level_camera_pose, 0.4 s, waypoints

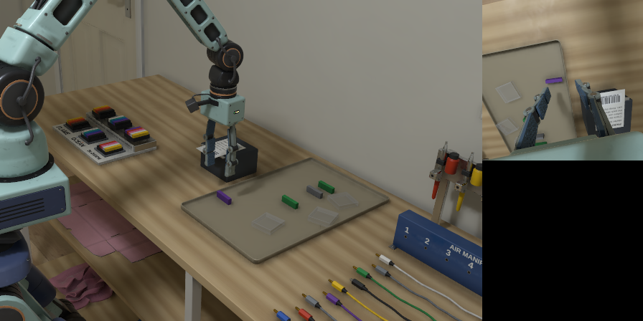R -15 672 1313, 0 100 0, -70 0 71, 60. Base. Camera 1533, 3 45 89, 100 -6 0
R496668578500600500430500571060 B500500500

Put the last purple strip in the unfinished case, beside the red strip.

R501678575500600500438500579060
